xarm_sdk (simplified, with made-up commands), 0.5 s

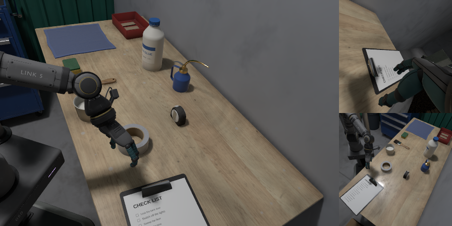R 433 143 156, 1 -2 -100, 93 -38 1, 69, tips 13 -1 105, 20 80 105, 5 81 105. Camera 608 -216 717, -12 70 -70, 96 27 11
arm.set_servo_cartesian([432.8, 142.6, 155.8, 179.3, 0.8, 67.7])
arm.set_gripper_position(730)
arm.move_thumb(12.9, -1.3, 104.7)
arm.move_index(19.7, 79.8, 105.3)
arm.move_middle(5.2, 81.3, 105.1)

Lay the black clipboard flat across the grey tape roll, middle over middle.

arm.set_servo_cartesian([518.7, 150.0, 81.7, 177.8, 0.0, 39.4])
arm.set_gripper_position(535)
arm.move_thumb(12.9, 6.8, 104.8)
arm.move_index(19.7, 70.1, 105.3)
arm.move_middle(5.2, 70.4, 105.1)
